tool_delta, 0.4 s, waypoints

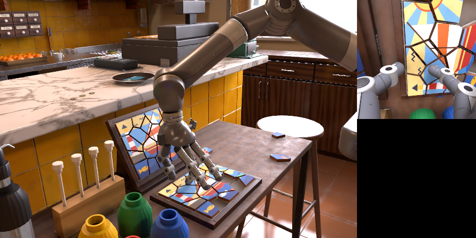R -9 470 827, 8 99 -8, 74 -12 -66, 44, tips 0 -35 176, 30 124 157, 0 32 178, -30 124 157. Base. Camera 517, -1 33 94, 100 3 0

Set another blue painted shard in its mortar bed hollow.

R512503485500500504508t500496500i500500500m500504500r500500500 B500500500
